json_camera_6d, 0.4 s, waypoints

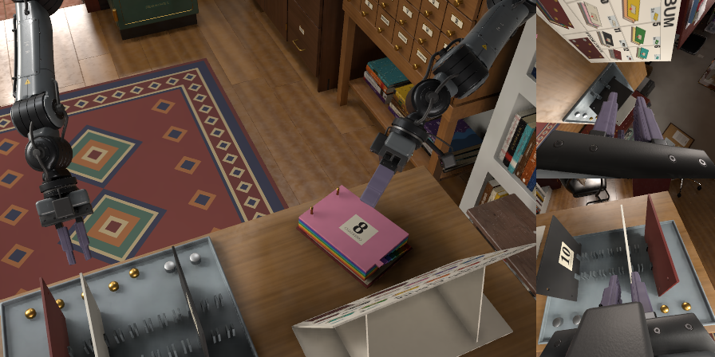R -367 151 1083, 29 96 -2, -92 27 -27, 19. L 188 37 1026, -50 87 3, -21 -9 -97, 27. Base. Camera 1081, -2 -68 -73
{"right": {"position": [-0.367, 0.151, 1.083], "rotation": [0.252, -0.095, -0.963, -0.924, 0.272, -0.269], "gripper": 0.019}, "left": {"position": [0.188, 0.037, 1.026], "rotation": [0.840, 0.493, -0.225, -0.208, -0.090, -0.974], "gripper": 0.027}, "base": [0.000, 0.000, 0.000]}

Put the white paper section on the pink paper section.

{"right": {"position": [-0.376, 0.158, 1.092], "rotation": [0.230, -0.091, -0.969, -0.930, 0.272, -0.246], "gripper": 0.019}, "left": {"position": [0.159, 0.037, 0.985], "rotation": [0.870, 0.470, -0.150, -0.207, 0.071, -0.976], "gripper": 0.027}, "base": [0.000, 0.000, 0.000]}
